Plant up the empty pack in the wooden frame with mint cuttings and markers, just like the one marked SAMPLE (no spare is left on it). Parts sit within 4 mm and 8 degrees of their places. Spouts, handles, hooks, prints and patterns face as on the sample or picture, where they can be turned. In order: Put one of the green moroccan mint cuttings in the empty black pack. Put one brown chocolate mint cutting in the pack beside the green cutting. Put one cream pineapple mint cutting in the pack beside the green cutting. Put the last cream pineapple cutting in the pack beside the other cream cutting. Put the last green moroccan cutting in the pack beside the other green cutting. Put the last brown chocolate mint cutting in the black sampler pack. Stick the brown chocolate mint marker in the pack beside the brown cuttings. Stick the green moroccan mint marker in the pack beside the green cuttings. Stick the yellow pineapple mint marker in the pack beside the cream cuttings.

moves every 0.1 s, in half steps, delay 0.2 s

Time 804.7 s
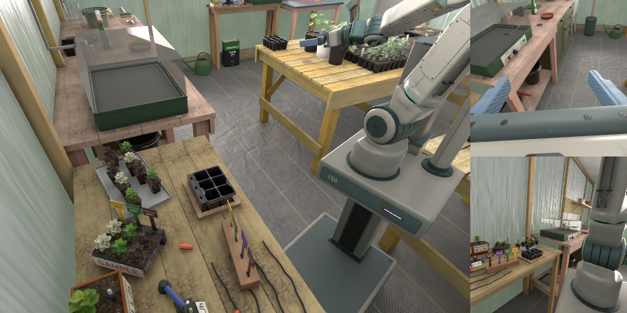C539 R568573513431530566569499573110e629514400

hold
R498500500
R494500499500498500500
R484500499498494500500
R474500498496492499500
R462502496494488499500
R453502493494486499500e504494529
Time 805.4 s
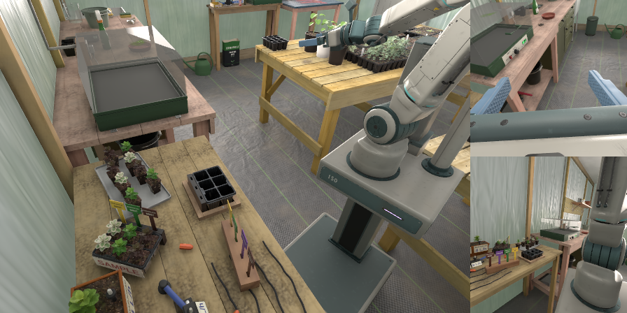C539 R567573513430531564567499574110e629514400

R443502491492482499500e502494537
R433502485492478499500e496492540
R424506480490476496500e489492543
R415508474489474494500e485492546
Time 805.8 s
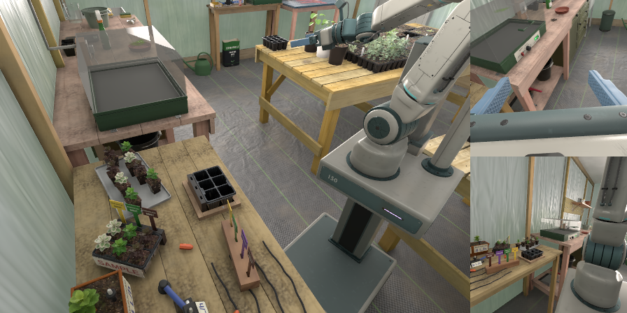C539 R557573511424534555559503580110e629513406

R408510469489474494500e478494549
R403514460489472492500e472494548
R398516452487470490500e464494547
R396518443488468488500e459496544
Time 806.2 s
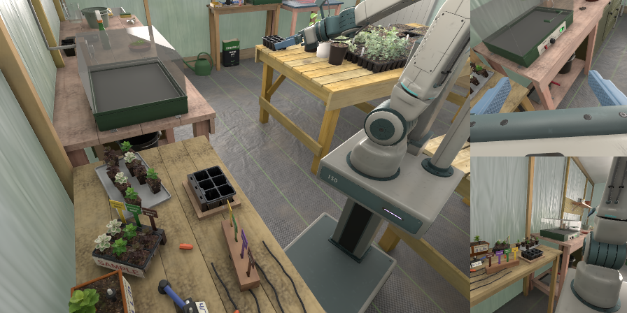C539 R539575506417540537544507590110e626511416

R395522433490468486500e451498541
R395524423492468485500e444500532
R398526415493470483500e439500525
R401528407495470481500
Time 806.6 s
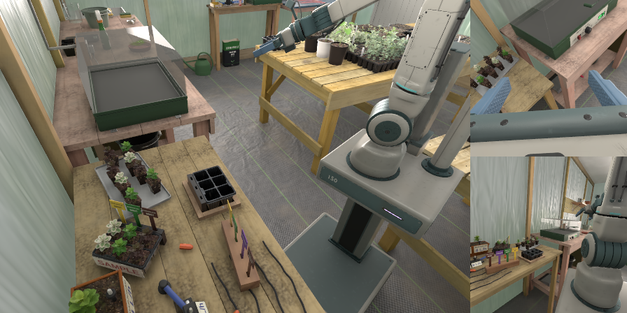C539 R517579494415550514523512596110e617510425

R406530400497470479500
R413530395499472480500e431508499
R420530390501474480500e431510487
R425530385503474480500e434512480
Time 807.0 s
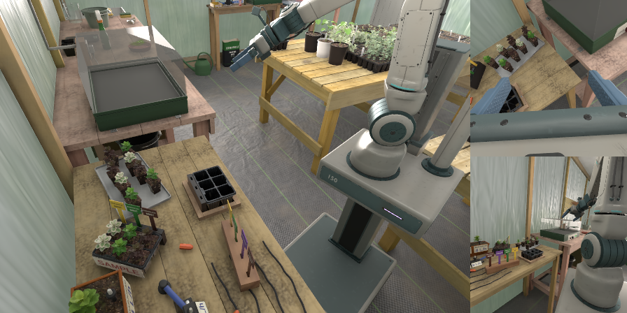C539 R496585475422562494503514599110e604511429

R435530384505476481500e439514474
R443528388509478483500e444514467
R451526389511480483500e451514462
R458524394510480485500e458516461
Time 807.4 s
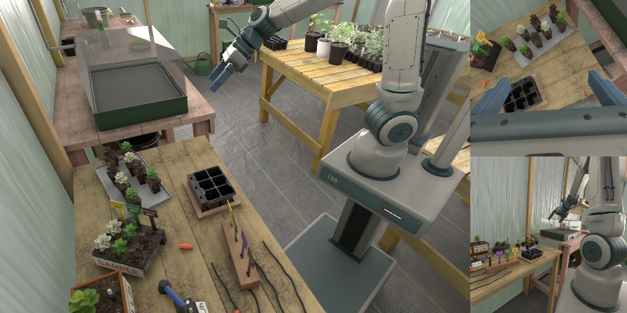C539 R480592451435573482487513598110e590513426

R467522402510482487500e464516460
R474520409509486491500e470514459
R479516414509488493500
R484514425509490493500
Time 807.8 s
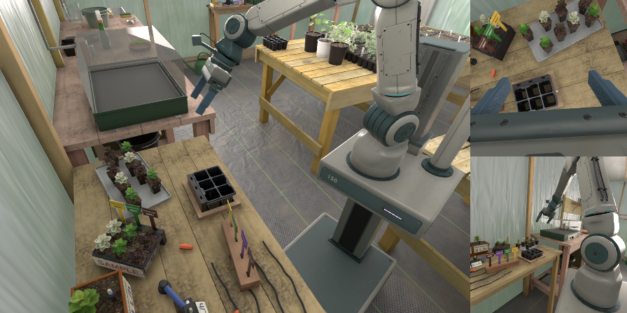C539 R470597429446582479474507596110e580516417

R488510437509490495500
R490510450507492497500
R494506463505494497500
R496504475504496499500
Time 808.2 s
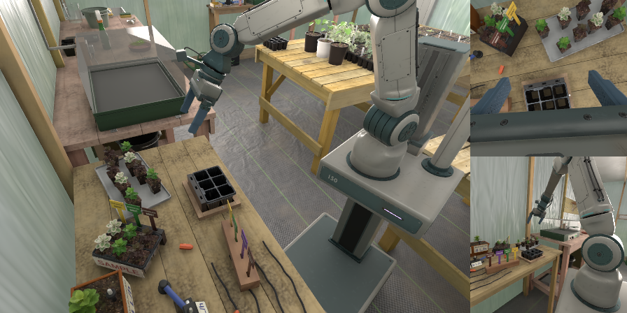C539 R466600412452585481467502594110e576519410

R498502488
R501500496500500500500
hold
hold
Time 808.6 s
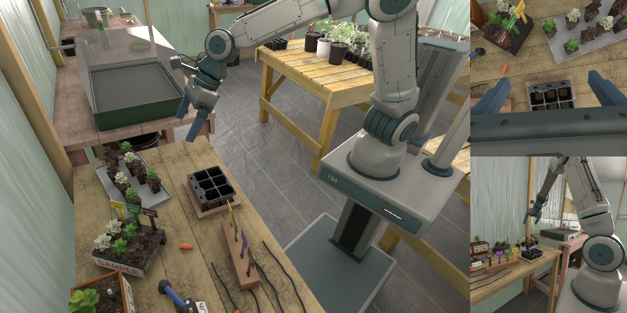C539 R465601406453587482464500593110e575520407

R482508501500502500460
R459516504500506502460
R432528505500510502460
R416534509499512504479
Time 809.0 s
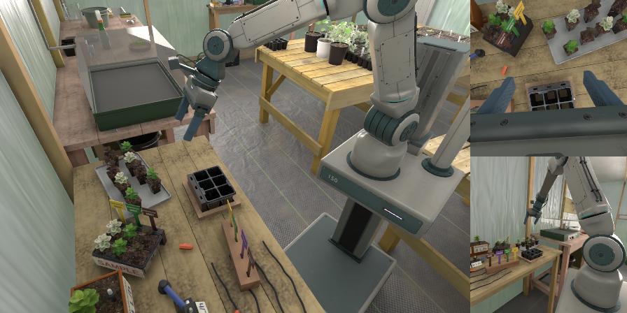C539 R463602406453587483465500594081e573520406

R406538507499514504500
R403540509499514504500
R406542507499514504500
R405546509499514506500
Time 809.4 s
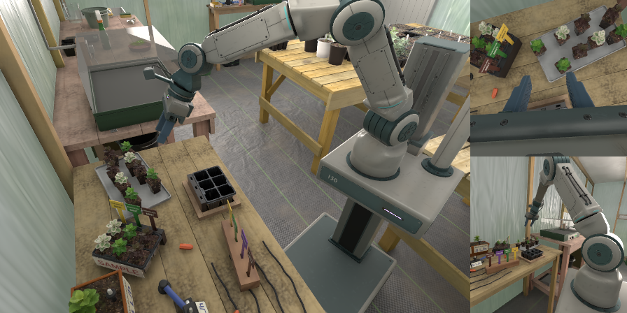C539 R445609408450586487474500596049e559530402

R408552508499514506500
R414558507499514506500
R430566505499512504500
R451572502499510504500
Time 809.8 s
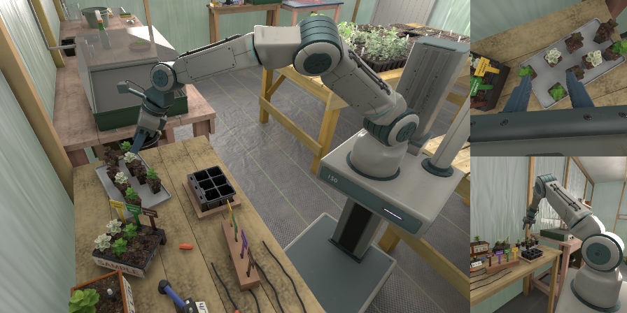C539 R426620409447584491483500599049e543546400

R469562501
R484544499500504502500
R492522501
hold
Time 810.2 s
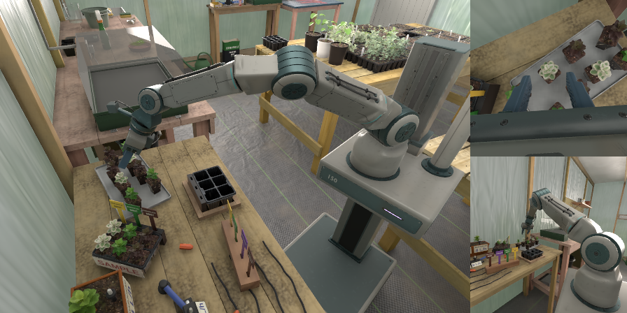C539 R416634409445583494489500599049e533561400

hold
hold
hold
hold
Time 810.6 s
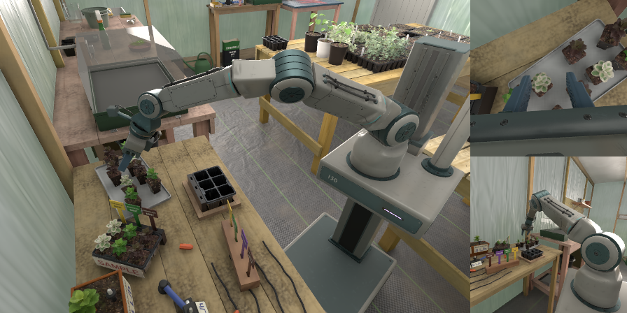C539 R415635409445583494490500600049e531563400

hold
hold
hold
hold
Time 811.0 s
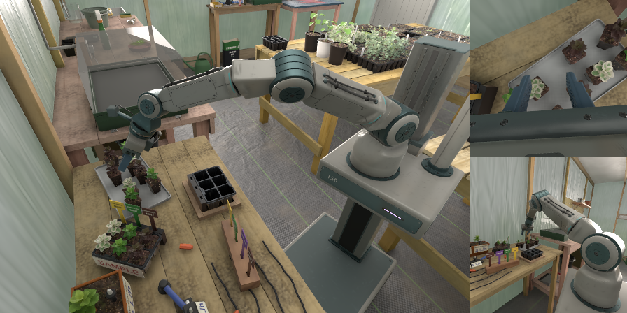C539 R415635409445583494490500600049e532563400

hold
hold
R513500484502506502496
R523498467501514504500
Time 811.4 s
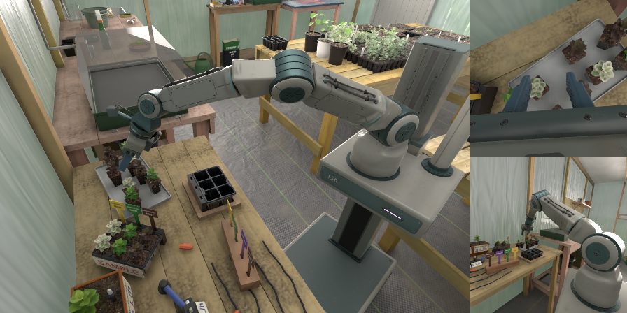C539 R415635409445583494490500600049e532563400

R537498445501522508500
R544500436501528508500e552486403
R547508433503530509500e555510383
R540514438503530509500e551536383
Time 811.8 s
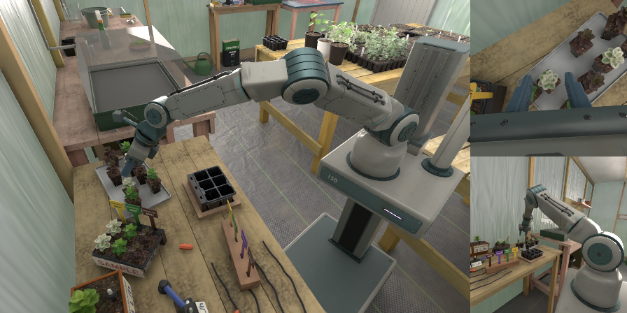C539 R421635401441581501502500600045e536559392

R518524462501522506500e530550414
R500526488501512504500e506552450
R493520503e497532479
hold
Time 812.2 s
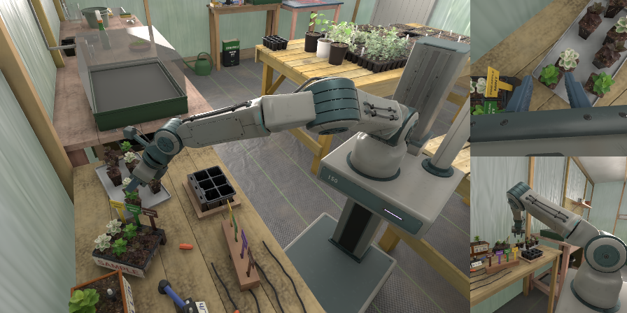C539 R428639390438578512520500598045e546565370

R500500500
hold
hold
hold
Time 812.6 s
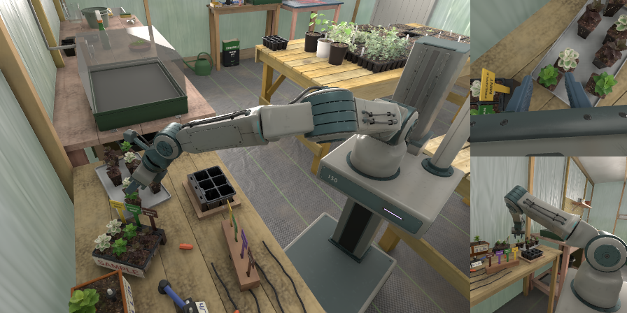C539 R427641391438577513521500598045e545569367

R496514501
R490530500
R486544502
R485546504498502500497
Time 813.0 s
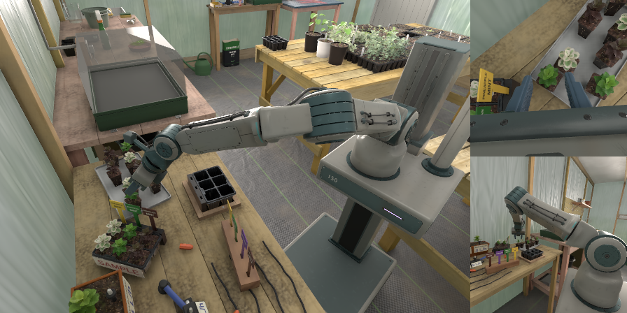C539 R426643391438577513521499598045e545569367

R489540504
R491528503
R496514501500498502497
hold
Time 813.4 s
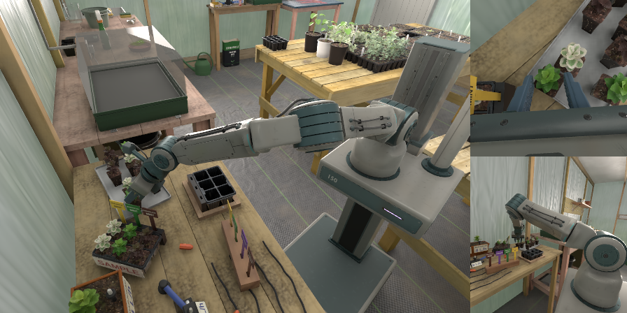C539 R423652391439578513521500598042e541576369

R500500500500500500497
hold
R500500498500500500497
R500500500
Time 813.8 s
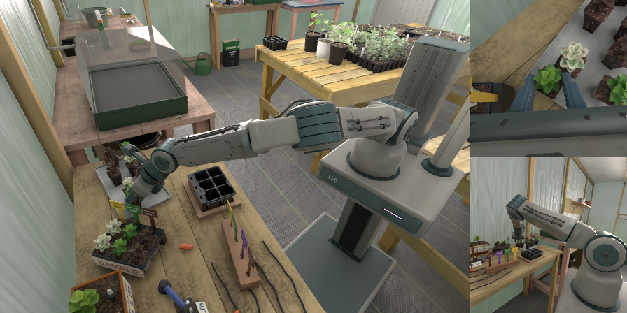C539 R423653392438577513521500598036e540576369

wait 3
R500496500
R500480500500496500500
R500462498500492500500
R506450501500482500500
R512448500500470498500
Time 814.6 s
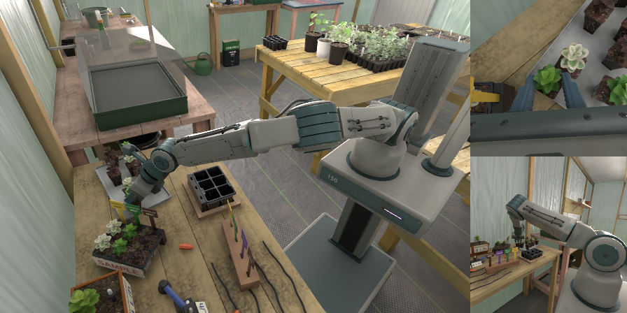C539 R423651391438577512520500598036e541575370

R522452503500464500500
R533460507500464500500
R543468511500464500500
R547474511498462500500
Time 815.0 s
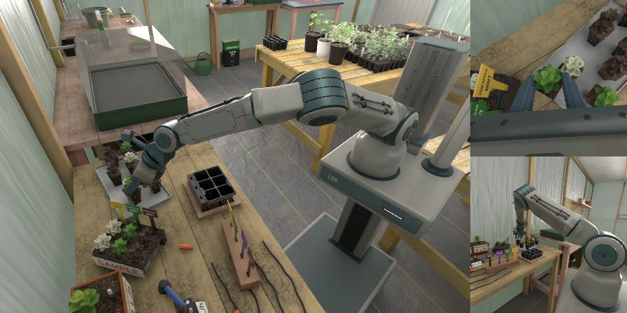C539 R425641392437577501501500600036e542561378

R552480514498462498500
R558484517500462498500
R564490518500462500500e522454564
R566492520500462500500e523460558
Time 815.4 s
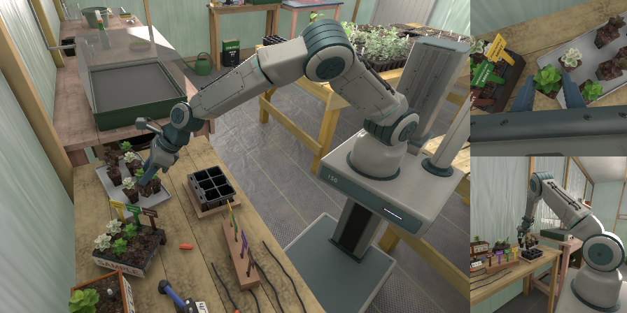C539 R435635395439577484475500597036e546544395

R568496521500462500500
R571498523500462500500
R573500524500462498500
R571500523500464498500
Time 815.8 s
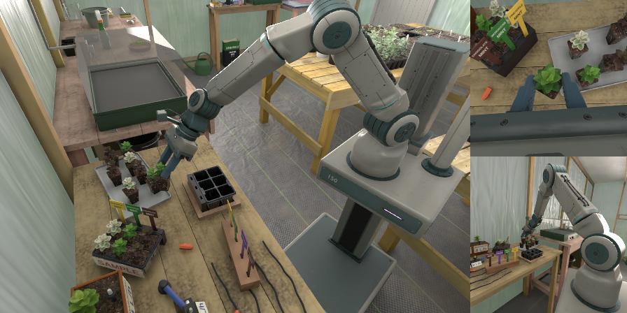C539 R449633399445577468450499586036e551535408

R571504523500464498500
R571504525500464500500
R569506523500464500500
R562508520500466498500
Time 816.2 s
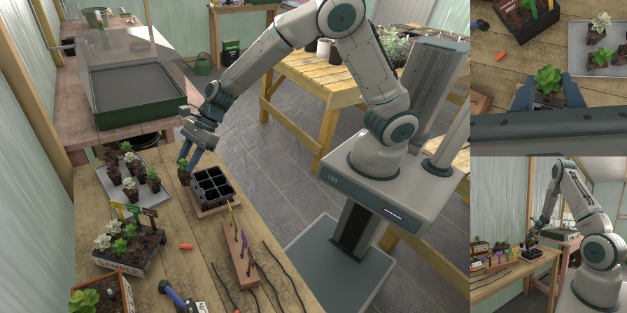C539 R464633404455578456429499570036e555530416

R541520512500474498500
R519526507498484498500
R506520501
R502506502500498500500
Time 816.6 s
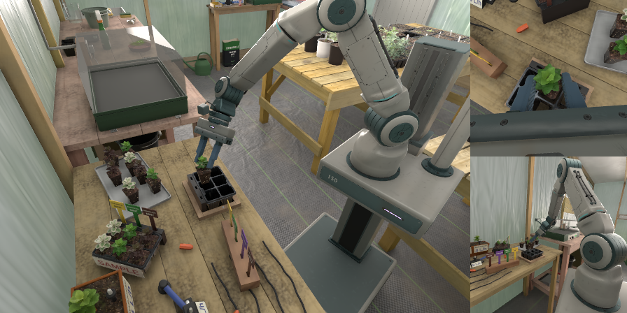C539 R476636408467578447414499552036e556529421

hold
R500500500
R498504500
R500522502
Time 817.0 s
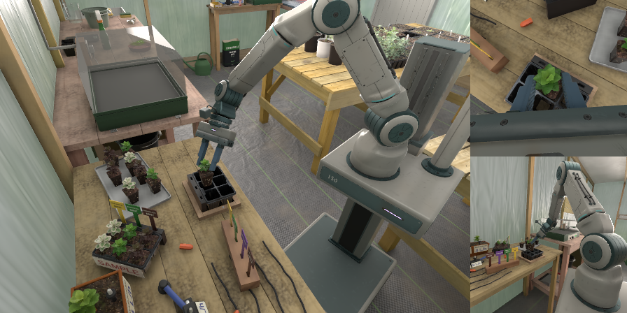C539 R477638408469578445413500549036e555530422

R501542506502502502500
R499554506
R500554502
R500546502
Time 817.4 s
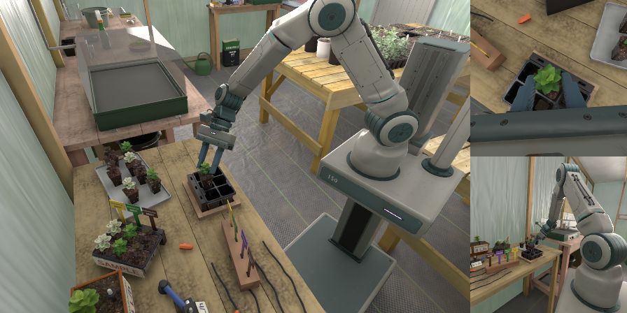C539 R477643409468578446413499549036e552532423

R502532502
R500514500
hold
hold
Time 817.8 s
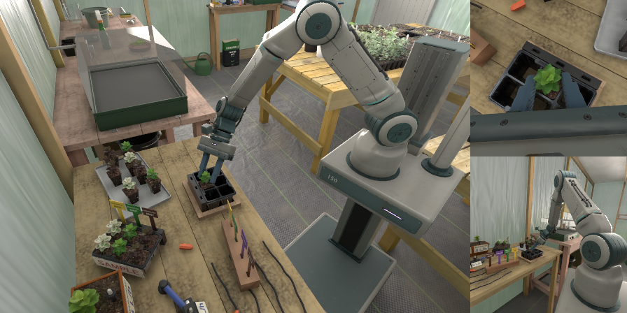C539 R477652409468578446413498549036e547537424

hold
R500500500500500500507
hold
hold
hold
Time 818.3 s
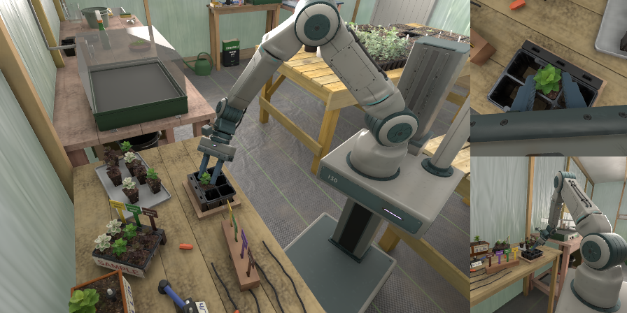C539 R477653409468578446413498549042e547538424

R500488500
R500468500
R500450500500506500500
R498438502500518498500
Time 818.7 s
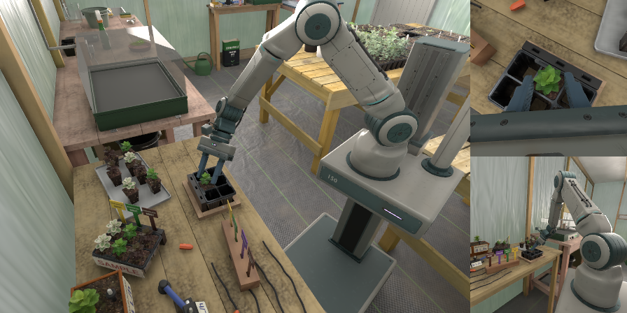C539 R477651409468578446413498549043e547537424

R487442504500528498500
R470458507502534498500
R456476511503536496500
R445484514501536496500
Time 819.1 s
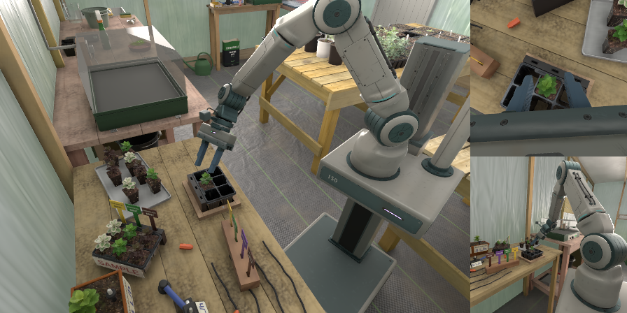C539 R475640410461578451421499562043e555530422

R441490515501536496505
R439492515502536498500
R437494516502536498500
R435498516503534496500
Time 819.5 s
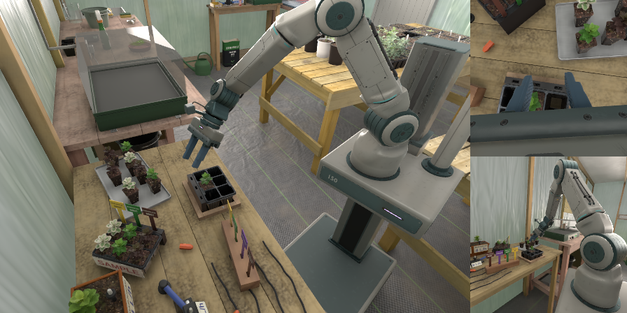C539 R464636413452580464440501580048e555530418

R432500518503536496500
R432500518502536498500
R434500518500536498500
R434502518500536498500
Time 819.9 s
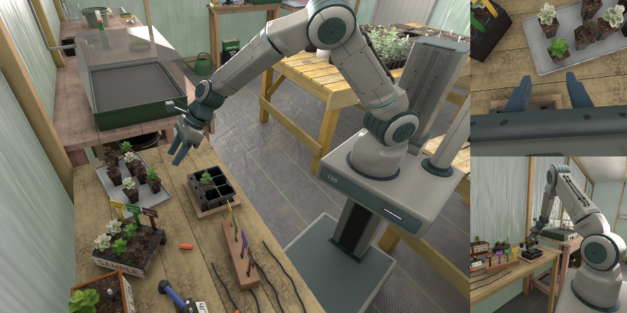C539 R450636416446582478463501593048e550535411

R432502518502536498500
R434502518502536498500
R436504518503536496500
R441508517503536496500
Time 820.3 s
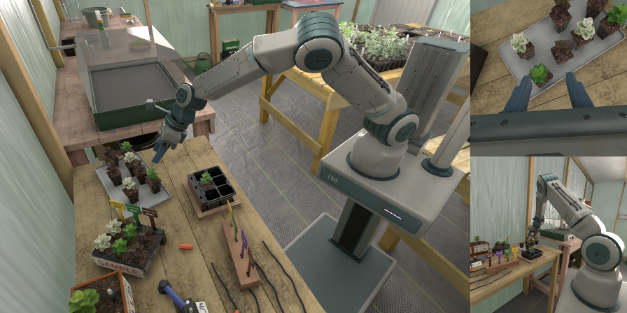C539 R435636420444583493488501599048e543545402

R453514513502530498500
R470522507500520500500
R485522506500512502500
hold
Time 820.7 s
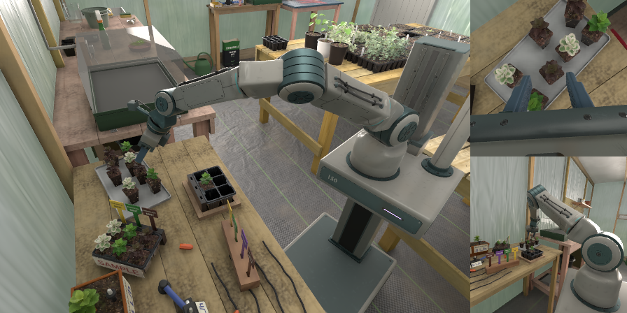C539 R424638423446584506511499599048e536560393

R500502500
hold
hold
R496514501
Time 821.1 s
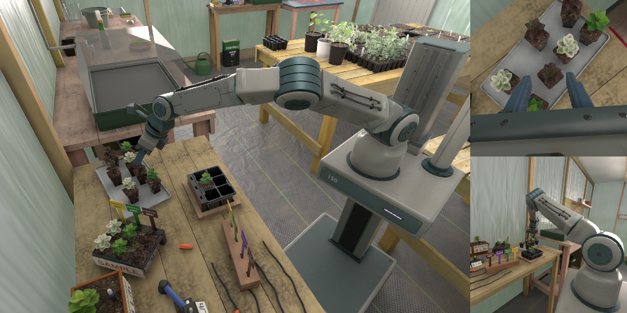C539 R423641423446584508514500599048e534563392

R491528503
R489542504500502498500
R489546504498502498497
R489540502
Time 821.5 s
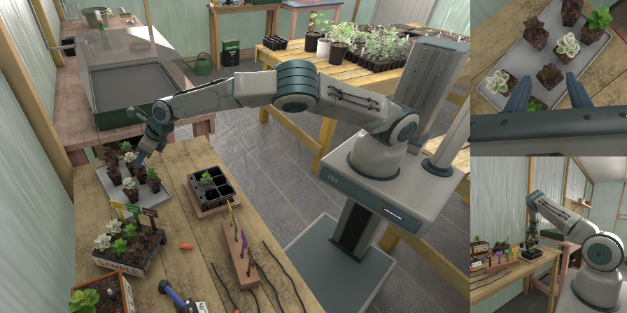C539 R422645423446584508514500599048e533565393

R491528503500500502497
R496516501
R500504500500500500497
hold
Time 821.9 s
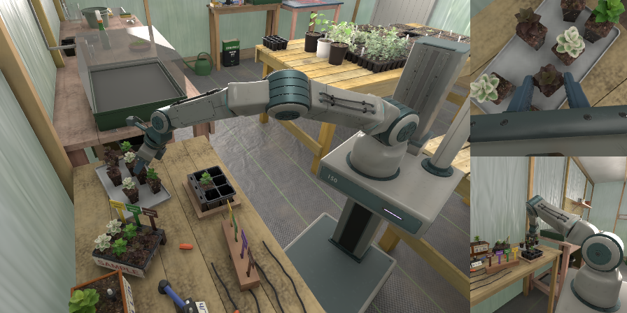C539 R420652424446584508515500599042e530571394

R500498500500500500497
hold
R500500500500500500497
hold
